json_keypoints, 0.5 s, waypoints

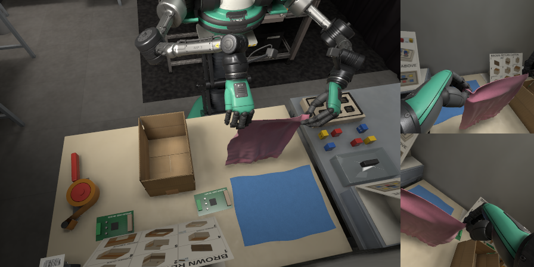R 616 -122 1149, 9 -1 -100, 100 0 9, 0, tips 14 58 117, 22 55 126, 4 52 124, -12 49 122, -28 51 110. L 616 96 1114, 6 -70 -71, -100 -1 -8, 0, tips 15 -55 119, 21 -60 127, 3 -55 126, -13 -49 122, -27 -51 109. Base. Camera 964 -307 1711, -50 9 -86, 17 99 0
{"right": {"points": [604.9, -121.0, 1268.6, 606.3, -121.8, 1148.2, 626.2, -121.9, 1150.1], "thumb": [14.1, 58.3, 116.7], "index": [22.5, 55.4, 125.9], "middle": [3.9, 51.8, 124.2], "ring": [-12.2, 49.0, 121.8], "little": [-27.8, 50.9, 109.6]}, "left": {"points": [608.5, 180.2, 1199.7, 606.2, 96.2, 1113.5, 626.1, 96.4, 1115.1], "thumb": [14.9, -54.6, 118.8], "index": [20.9, -59.8, 126.7], "middle": [3.1, -54.5, 125.7], "ring": [-12.6, -48.9, 121.7], "little": [-27.0, -50.6, 109.3]}, "base": [0.0, 0.0, 0.000]}

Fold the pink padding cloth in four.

{"right": {"points": [566.0, -121.2, 1248.7, 567.2, -122.1, 1128.3, 587.1, -122.2, 1130.1], "thumb": [19.3, 75.4, 104.9], "index": [19.4, 33.4, 115.0], "middle": [4.9, 43.5, 119.5], "ring": [-12.2, 48.9, 121.8], "little": [-27.6, 51.6, 109.6]}, "left": {"points": [569.4, 180.4, 1181.0, 567.1, 96.5, 1094.7, 587.0, 96.7, 1096.3], "thumb": [20.0, -75.9, 105.1], "index": [19.7, -33.0, 114.4], "middle": [4.6, -43.6, 119.7], "ring": [-12.6, -48.8, 121.7], "little": [-27.1, -50.5, 109.3]}, "base": [0.0, 0.2, 0.000]}
